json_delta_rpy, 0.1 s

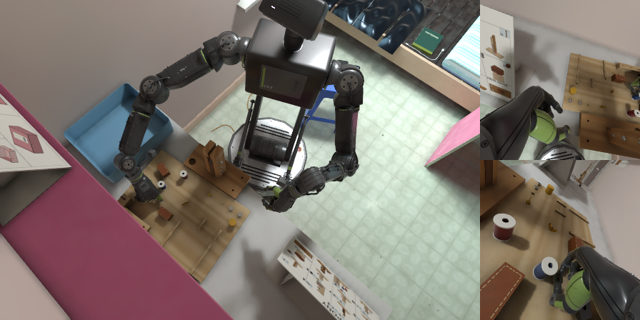R 571 -382 9, 0 0 -100, 55 83 0, 10, tips 17 26 107, 19 59 109, 7 44 65, -10 41 58, -22 41 53. L 479 61 185, -26 -64 -72, -89 -13 43, 15, tips 15 -25 124, 15 -68 125, 7 -43 74, -10 -40 66, -21 -39 59. Base. Camera 772 49 1261, -34 -10 -93, -31 95 1

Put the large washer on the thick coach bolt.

{"right": {"position": {"x": -0.9, "y": 0.2, "z": 6.2}, "grip": 0.00, "middle": {"middle_x": 0.0, "middle_y": 1.0, "middle_z": -0.5}, "ring": {"ring_x": 0.1, "ring_y": 1.7, "ring_z": -0.7}}, "left": {"grip": 0.15}}
